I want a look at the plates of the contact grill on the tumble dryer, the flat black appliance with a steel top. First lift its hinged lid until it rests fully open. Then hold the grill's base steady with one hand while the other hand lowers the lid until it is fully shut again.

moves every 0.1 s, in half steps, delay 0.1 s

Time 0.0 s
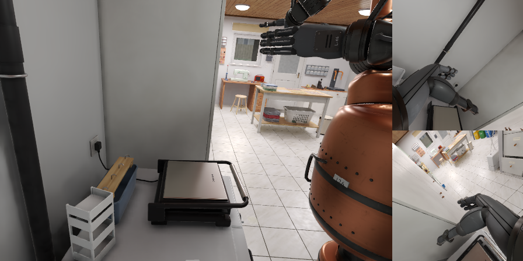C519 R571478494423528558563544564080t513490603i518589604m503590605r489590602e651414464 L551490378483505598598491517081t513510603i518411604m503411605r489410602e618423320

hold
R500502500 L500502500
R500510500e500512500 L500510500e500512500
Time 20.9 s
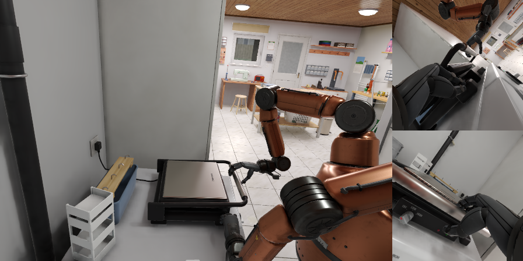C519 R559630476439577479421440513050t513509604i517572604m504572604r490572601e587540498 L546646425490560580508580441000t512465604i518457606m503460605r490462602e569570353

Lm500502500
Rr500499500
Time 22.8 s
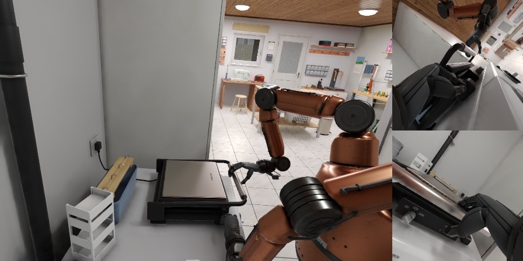C519 R559631476439577479421441513047t513509604i518569605m504569605r490570602e587541498 L546648425490560579508580440000t512466604i518460605m503460605r490461602e570570353

Lt501496499
hold
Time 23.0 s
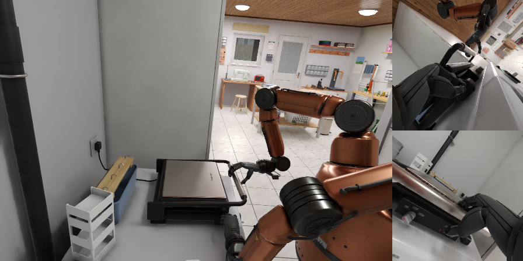C519 R559631476439577479421441513047t513509604i518569605m504569605r490570602e587541498 L546648425490560579508580440000t512466604i518460605m503459605r490459602e570570353

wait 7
Li500499500
Lt501497499
R503496501t500499500i500501500m500501500r500501500 L501496497
R508488504 L499488488
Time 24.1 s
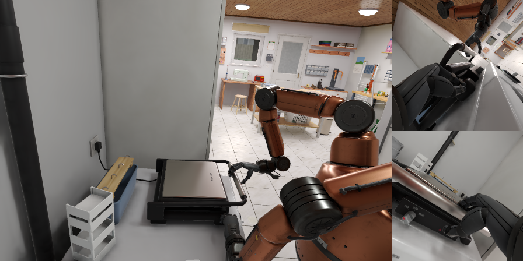C519 R559631476439577479421441513047t513509604i518569605m504569605r490570602e587541498 L546647425490560579508580440000t512466604i518459605m503459605r490458602e570570353

R514476510e504480502 L500478478500498500500t500500499i501496501m500497501r499497501
R520464515e504466502 L498468470t500517502i502479504m499481504r498481504
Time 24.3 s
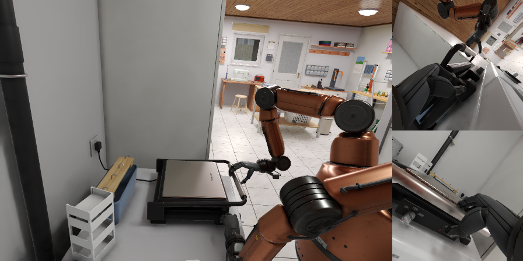C519 R560630476439577479421441513048t513509604i518570605m504570605r490570602e587540499 L546646424490560579508580440000t512466604i518459605m503459605r490458602e569569352

R527452518500498500500 L500456464t500537501i502460502m500461503r498461502
R530440518 L500442461t501542498i501458499m501461500r499459499
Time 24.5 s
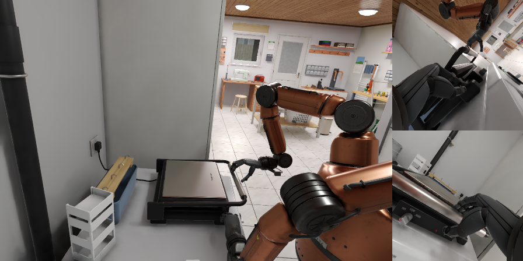C519 R562626478439577479421441513049t513509604i518570605m504570605r490571602e588536499 L546643421489560579509580440003t511469605i518455606m503453607r489452604e568565350

R531434517t500489500i500511500m500511500r500510500 L503434462i499469495r502473496
R532430515t500481499i500517500m500519500r500516500 L503430462i498485496m501485497r502486496
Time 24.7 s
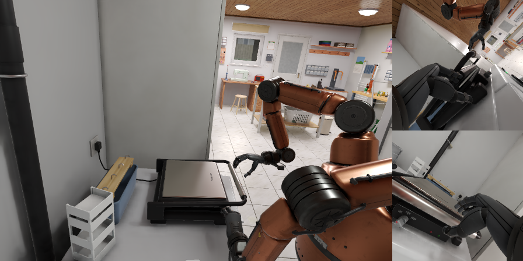C519 R565620480440577479420441512049t513509604i518570605m504570605r490571602e590530500 L546637417489560579509580440060t512497606i520425608m503425609r487424606e566559346

R528432512m500517500 L502434464m500493498
R522440507500502500500i500509498r500508500 L501442470
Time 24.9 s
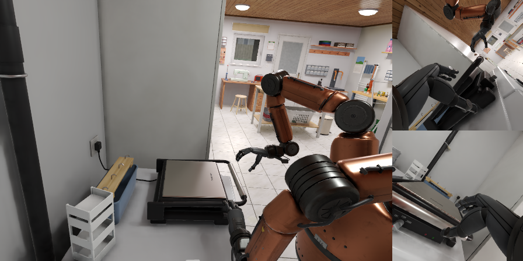C519 R568612482440577479420441512068t513499605i518580606m504580606r490580603e593523500 L546630413489560579509580440081t512510603i519412605m504415607r489413603e566551343

R518452505r500505500 L503454476t500500501i499500500
R513466505 L502466482i500501500
